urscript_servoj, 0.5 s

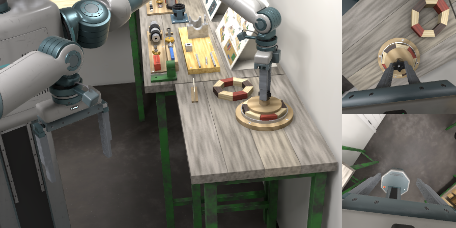R joints 96 18 -79 120 -79 98 -77, 442 -8 1080, 0 0 -100, 0 -100 0, 128. L joints 63 112 -90 98 96 -64 -163, 244 765 890, 0 1 -100, -53 85 0, 38. Torso joints 721. Base. Camera 1359 -376 1760, -71 48 -51, 59 81 -6
servoj([1.6788, 0.3157, -1.3838, 2.0933, -1.3704, 1.7083, -1.3407]) # right
rq_move(0) # right
servoj([1.1049, 1.9509, -1.5683, 1.7130, 1.6818, -1.1155, -2.8403]) # left
rq_move(179) # left
set_torso([0.721])
set_base([0.000, 0.000, 0.0000])

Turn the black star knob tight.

servoj([1.6790, 0.3148, -1.3840, 2.0929, -1.3704, 1.7083, -1.3402]) # right
servoj([1.0824, 1.9454, -1.5562, 1.7060, 1.6922, -1.1118, -2.0025]) # left
rq_move(153) # left
set_base([0.000, 0.000, -0.0002])
